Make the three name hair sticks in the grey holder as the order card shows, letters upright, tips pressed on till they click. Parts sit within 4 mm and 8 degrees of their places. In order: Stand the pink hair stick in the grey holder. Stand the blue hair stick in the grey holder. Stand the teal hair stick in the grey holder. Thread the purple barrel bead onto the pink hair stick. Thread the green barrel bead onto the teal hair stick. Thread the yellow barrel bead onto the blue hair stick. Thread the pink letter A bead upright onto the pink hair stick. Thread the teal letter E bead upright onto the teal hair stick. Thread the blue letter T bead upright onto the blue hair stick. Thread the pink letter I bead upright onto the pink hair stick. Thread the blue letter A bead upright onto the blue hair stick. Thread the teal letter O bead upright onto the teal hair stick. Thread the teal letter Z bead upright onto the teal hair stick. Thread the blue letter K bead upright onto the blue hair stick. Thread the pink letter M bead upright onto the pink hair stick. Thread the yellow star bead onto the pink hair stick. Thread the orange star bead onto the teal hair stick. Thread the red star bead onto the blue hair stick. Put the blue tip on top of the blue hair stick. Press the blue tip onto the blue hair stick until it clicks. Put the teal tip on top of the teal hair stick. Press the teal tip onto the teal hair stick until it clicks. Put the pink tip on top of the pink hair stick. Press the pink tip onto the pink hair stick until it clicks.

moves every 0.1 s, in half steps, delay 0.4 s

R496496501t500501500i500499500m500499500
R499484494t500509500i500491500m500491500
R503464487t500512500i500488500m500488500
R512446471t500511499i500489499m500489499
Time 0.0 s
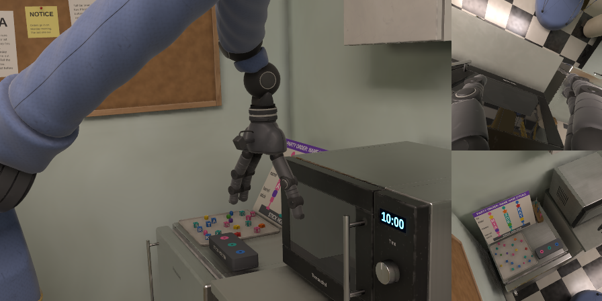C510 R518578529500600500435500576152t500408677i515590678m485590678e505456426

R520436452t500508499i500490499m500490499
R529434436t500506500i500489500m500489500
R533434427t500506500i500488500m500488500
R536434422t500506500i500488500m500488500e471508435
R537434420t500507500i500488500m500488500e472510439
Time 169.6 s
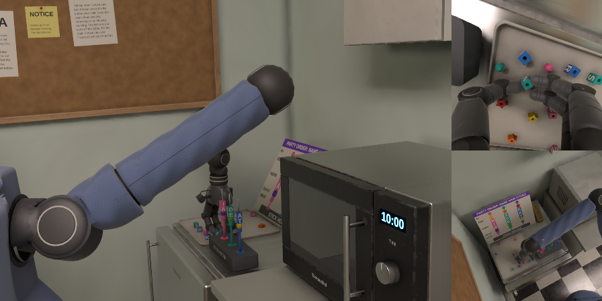C510 R488645671498600505444495583010t500483658i515516660m485515660e523521569

R498496498
R498494498t500503499i500497499
R498490498
R498486498i500496499
R498482498
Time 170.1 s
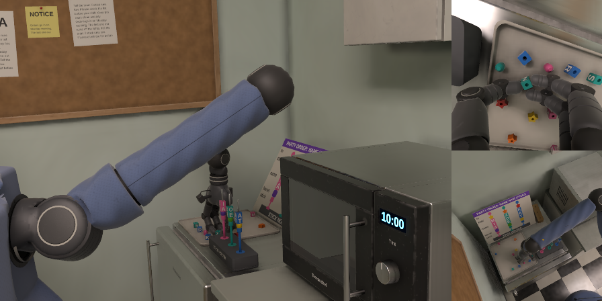C510 R488645671498600505444495583008t500482658i515515660m485509660e523521569

R498480498m500499499
R498478498
R498478498
R500478498
R500486498
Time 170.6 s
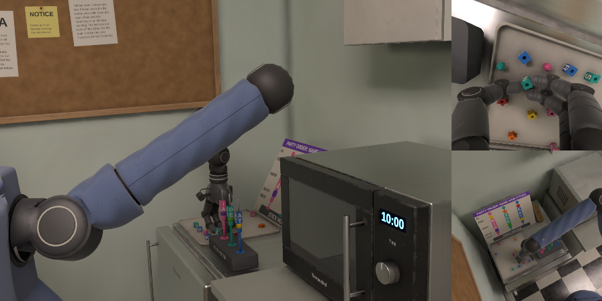C510 R488643671498600505444495583007t500483658i515515661m485509660e523520568

hold
hold
R498470498500494500500
R499442494500486500500
R499420488500480498500
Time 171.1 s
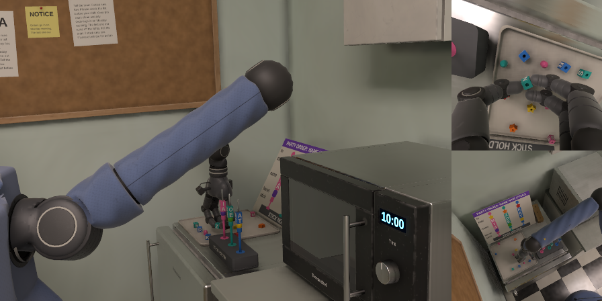C510 R488639671498600505444494583006t500483658i515515661m485509659e522518567

R500410482500474498500
R503400469500466498500
R508400455498460500500
R511404438498458500500
R512412428498456498500
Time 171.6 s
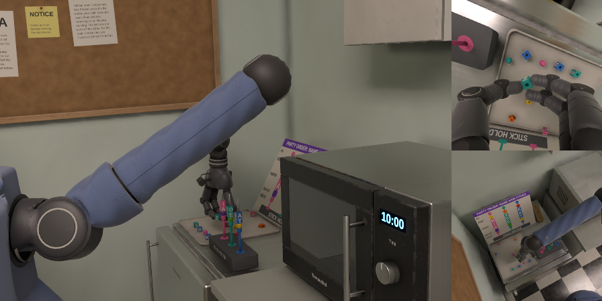C510 R489629670497600505437494578006t500483658i515515661m485509659e520513563

R514422417498454498500
R515430411498456498500
R516440408498460498500e478468413
R516448408496464501500e447436411
R514456415496470501500e434430416
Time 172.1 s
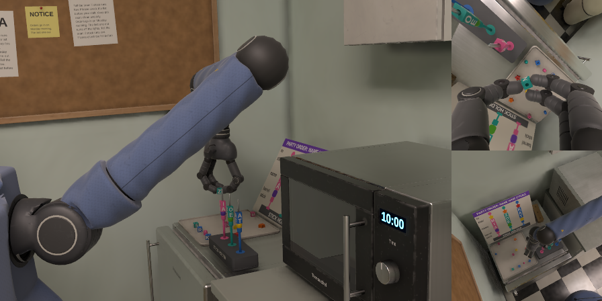C510 R491604656496600505414494550006t500483658i515515661m485509659e517503545

R512466424498476498500e455460428
R510492444498484498500e488494454
R507514466498490500500e507510478
R503522485e511512493
R499514494
